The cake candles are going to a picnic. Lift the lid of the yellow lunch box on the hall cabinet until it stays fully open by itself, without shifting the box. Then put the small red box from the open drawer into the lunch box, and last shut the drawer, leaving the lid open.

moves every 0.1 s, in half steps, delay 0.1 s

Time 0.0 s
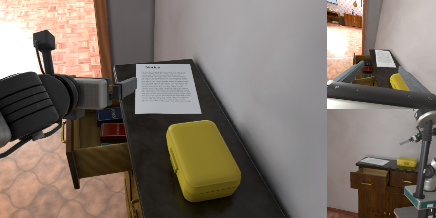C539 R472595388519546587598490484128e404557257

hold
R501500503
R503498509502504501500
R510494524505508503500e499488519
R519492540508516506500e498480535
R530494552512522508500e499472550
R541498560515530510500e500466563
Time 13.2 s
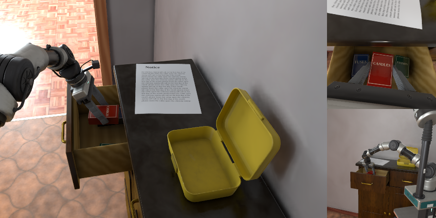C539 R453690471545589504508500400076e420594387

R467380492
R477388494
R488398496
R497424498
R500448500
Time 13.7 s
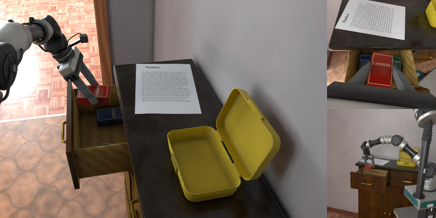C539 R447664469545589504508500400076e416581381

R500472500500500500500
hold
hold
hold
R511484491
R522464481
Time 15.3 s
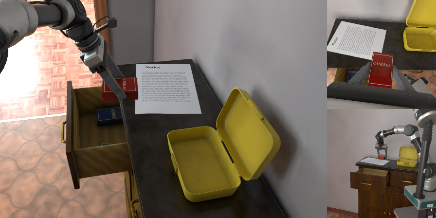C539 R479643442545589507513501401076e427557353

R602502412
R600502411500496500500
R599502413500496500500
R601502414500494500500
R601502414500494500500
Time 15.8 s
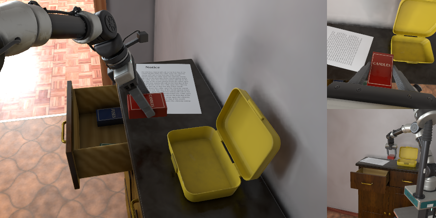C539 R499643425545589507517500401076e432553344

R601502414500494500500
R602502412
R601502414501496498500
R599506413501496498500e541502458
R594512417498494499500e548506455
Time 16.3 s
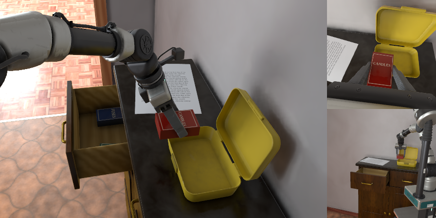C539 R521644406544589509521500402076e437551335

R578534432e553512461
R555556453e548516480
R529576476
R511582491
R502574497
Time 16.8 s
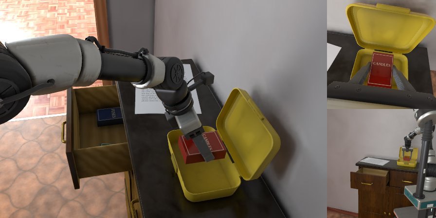C539 R536652393544589510523500403076e448554329

R500558500501500498500
R500544500
R500532500
R500520500
hold
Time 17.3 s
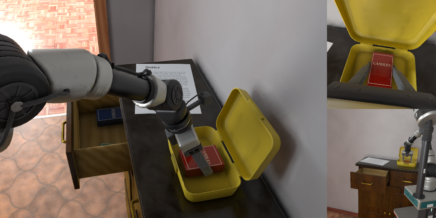C539 R537665393545589510523500403076e451557332

hold
hold
R499500502502500501524
hold
R500500500
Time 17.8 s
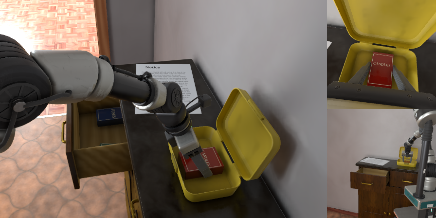C539 R536666393544589511523500403088e452557332

hold
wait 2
R492480497
R483456496
R470422494
R455402495500498500460
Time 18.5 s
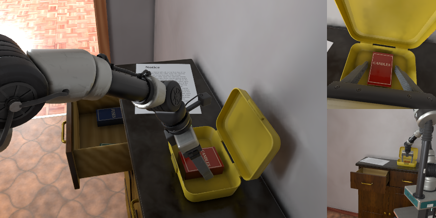C539 R535662392544589511523501403100e448554329

R432406507499496497460
R410424521499494497460
R392458540501494496460
R386488553502492494460
R381508559503492492463
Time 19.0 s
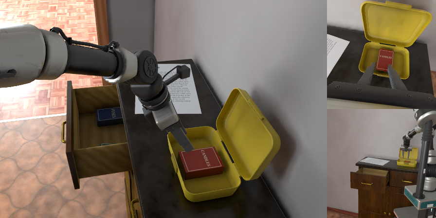C539 R518646396546588513527500404026e433547324

R380516561503490492500
R380518561505490493500
R380518561505490493500
R379518562505490493500
R379518562504490491500
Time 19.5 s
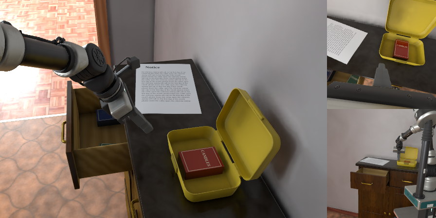C539 R492649409550584519533501406000e424546326

R379518562504490491500
R382518562503490492500
R382518562503490492500
R380518561503488492500
R379518562505488493500
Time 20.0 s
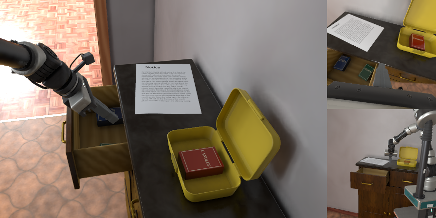C539 R466653423554580525541501409000e420547333

R379518562505490493500
R379516562504490491500
R379518562504490491500
R379516562504490491500
R380518561505490493500
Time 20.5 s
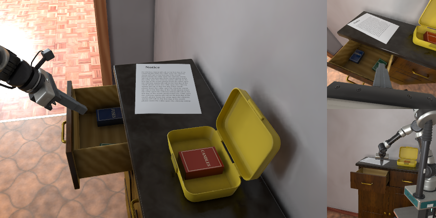C539 R439656436557576532548501412000e417552346

R382522562503490492500
R385530561503490492500
R396552559503490492500
R414576555503492495500
R442602545502494497500
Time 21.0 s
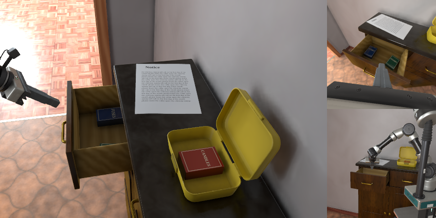C539 R415663449559572537554500416000e409562363

R471618536
R491624528
R504618522
R516592519
R524564514502498501500
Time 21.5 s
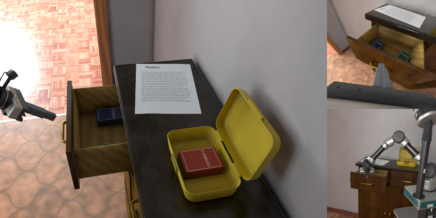C539 R410688456559571538555499416000e405578378

R522534508
R512514504
hold
hold
R515500503
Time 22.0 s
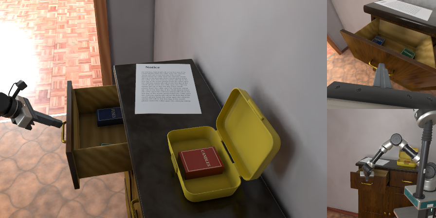C539 R413694458559571539556500417000e406580380

R530500506
R542500510
R548500511
R560500515
R580500518
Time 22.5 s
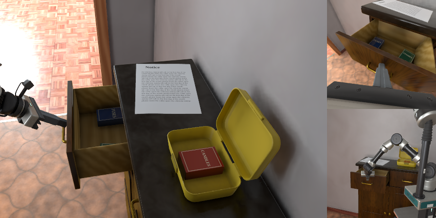C539 R419694459558571539556500417000e409579380

R598500524
R608500526
R614500528
R616500529
R608500526
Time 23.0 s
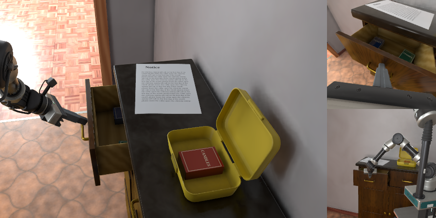C539 R437694463558571539556500417000e417580379

R602498524
R590498521
R580498518
R566498517
R557498515
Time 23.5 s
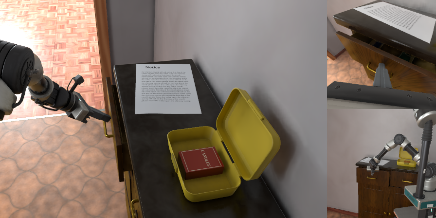C539 R457694468558571539556500417000e426581379

R550498512
R545498512
R541498511
R529502508
R518500505
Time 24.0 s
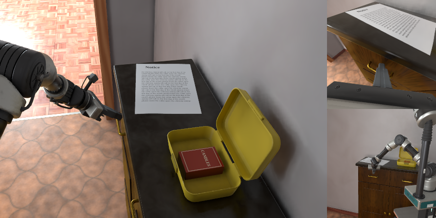C539 R468694471558571539556500417000e431583379

hold
hold
hold
R496496499
R473490493501500498540
R435478485501500498540
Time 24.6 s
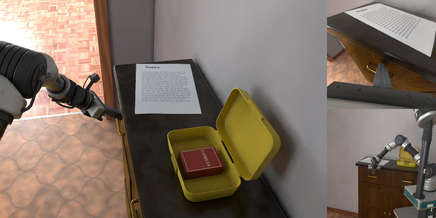C539 R468694471558571539555500417000e431583379

R404464477501500498540
R397442477501500498540
R407422477498500499540
R419412480500500500540
R429416483500500500540
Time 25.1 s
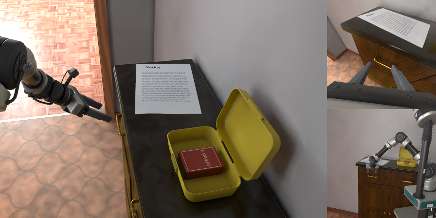C539 R452685467559570540556500417084e423576375

R447436488500500500524
R465456491
R482478495
R492490497
hold
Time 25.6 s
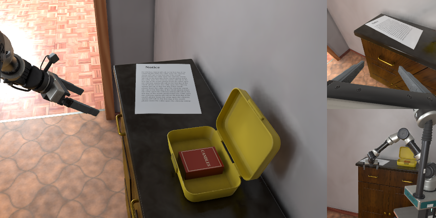C539 R440672464559570540556500417128e419568369

hold
hold
hold
hold
hold
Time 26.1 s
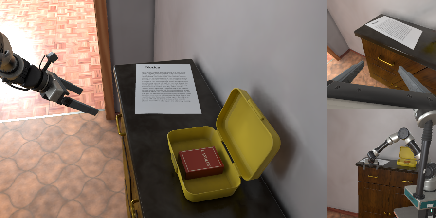C539 R440671464559570540556500417128e419568369

hold
hold
hold
hold
hold
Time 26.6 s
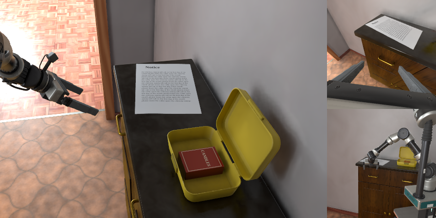C539 R440671464559570540556500417128e419568369

done
